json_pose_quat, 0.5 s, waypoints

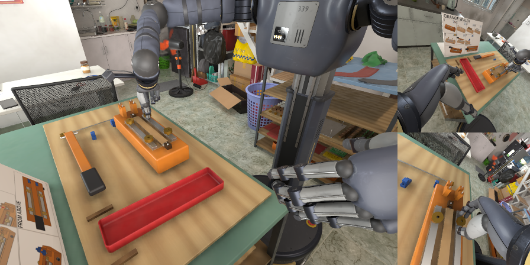R 495 -272 99, 0 0 -100, -36 -93 0, 28, tips 15 25 125, 23 69 126, 6 68 125, -10 40 66, -21 39 59. L 516 297 256, -36 -74 -57, -93 31 18, 96, tips 15 12 123, 21 -106 124, 4 -106 125, -13 -107 122, -28 -104 102. Base. Camera 766 371 441, -51 -67 -54, -78 63 -3
{"right": {"position": [0.495, -0.272, 0.099], "rotation": [0.001, 0.983, -0.181, 0.001], "gripper": 0.028, "thumb": [0.015, 0.025, 0.125], "index": [0.023, 0.069, 0.126], "middle": [0.006, 0.068, 0.125], "ring": [-0.010, 0.040, 0.066], "little": [-0.021, 0.039, 0.059]}, "left": {"position": [0.516, 0.297, 0.256], "rotation": [0.419, 0.552, -0.692, 0.202], "gripper": 0.096, "thumb": [0.015, 0.012, 0.123], "index": [0.021, -0.106, 0.124], "middle": [0.004, -0.106, 0.125], "ring": [-0.013, -0.107, 0.122], "little": [-0.028, -0.104, 0.102]}, "base": [0.000, 0.000, 0.000]}

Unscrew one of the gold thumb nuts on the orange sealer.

{"right": {"rotation": [0.000, 0.986, -0.167, -0.001], "gripper": 0.006, "thumb": [0.015, 0.031, 0.125], "index": [0.023, 0.060, 0.126], "middle": [0.007, 0.063, 0.125], "ring": [-0.010, 0.040, 0.065], "little": [-0.022, 0.039, 0.060]}, "left": {"position": [0.517, 0.297, 0.256]}}
